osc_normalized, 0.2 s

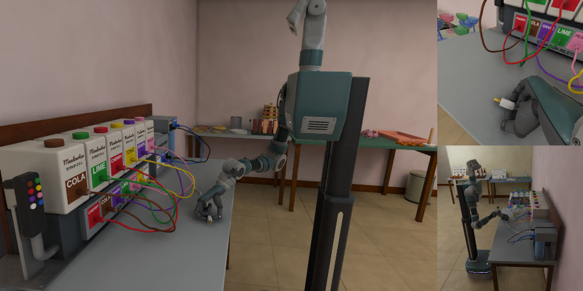R 373 127 817, -11 44 -89, 97 25 0, 10, tips 18 29 106, 18 64 108, 7 44 74, -10 40 66, -21 39 59. Base. Camera 266 897 1290, 10 -97 -23, -99 -11 3

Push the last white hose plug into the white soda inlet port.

[0.000, 0.000, 0.000, 0.000, 0.000, 0.000, 0.89, 0.000, 0.000, 0.000, 0.005, -0.019, 0.000, 0.000, 0.000, 0.000, 0.000, 0.000, 0.000, 0.000, 0.000, 0.000, 0.000, 0.000, 0.000]
